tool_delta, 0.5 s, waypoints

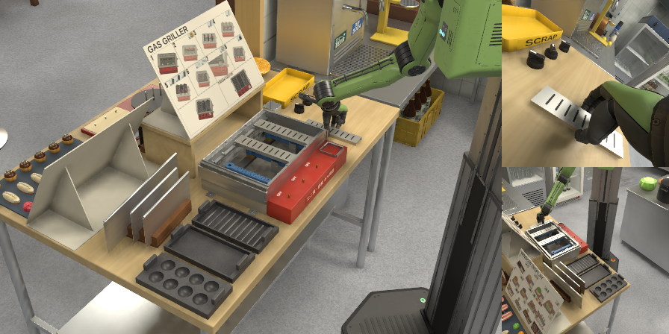R 279 1172 1782, 0 100 -1, 55 1 83, 38, tips 15 20 124, 24 74 125, 6 74 125, -10 41 58. Base. Camera 2008, 0 60 80, 100 0 0

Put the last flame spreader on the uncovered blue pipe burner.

R516484428498500500485t502523494i499488497m499488496r500500499 B500500500
